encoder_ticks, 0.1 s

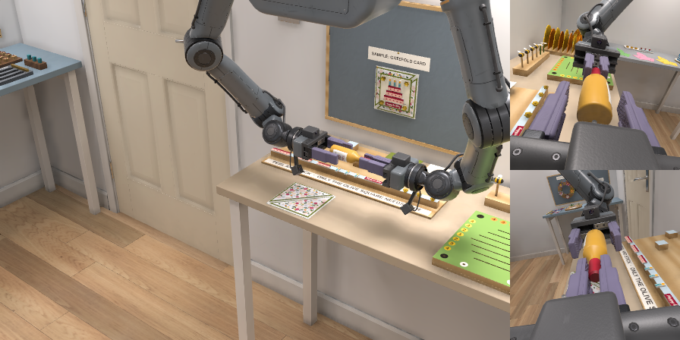R joints -9 26 -38 67 -64 38 -32, 154 -30 160, 0 100 0, 100 0 0, 15. L joints -8 28 -38 67 -65 40 -32, 155 48 160, 0 -100 0, -100 0 0, 60. Torso joints 772. Base. Camera -1146 -764 963, 67 57 -48, 63 -77 -4
1946,2343,1614,2813,1319,2484,1687,15,1952,2364,1610,2808,1308,2505,1682,60,772,0,0,2048

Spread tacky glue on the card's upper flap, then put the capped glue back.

1946,2343,1614,2812,1319,2485,1686,0,1949,2348,1610,2813,1320,2487,1690,60,772,0,0,2048
